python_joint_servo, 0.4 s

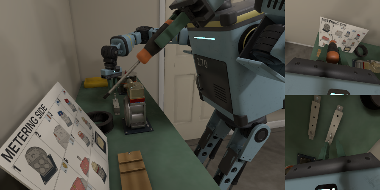R joints 113 44 -109 90 -86 76 -77, 525 -268 952, -1 0 -100, 84 54 -1, 23. L joints 136 80 -84 129 -100 83 50, 443 363 1253, 73 0 -68, 0 -100 0, 29. Torso joints 476. Base. Camera 556 735 1276, -19 -92 -35, -98 21 -3
right.servo_j([1.969, 0.760, -1.894, 1.579, -1.493, 1.324, -1.350])
right.gripper.move(0.023)
left.servo_j([2.382, 1.402, -1.470, 2.258, -1.742, 1.448, 0.869])
left.gripper.move(0.029)
torso.move(0.476)
base.move(0.000, 0.000, 0.000)

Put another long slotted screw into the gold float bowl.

right.servo_j([1.955, 0.754, -1.936, 1.614, -1.522, 1.264, -1.306])
left.servo_j([2.384, 1.402, -1.468, 2.258, -1.742, 1.449, 0.869])
left.gripper.move(0.011)
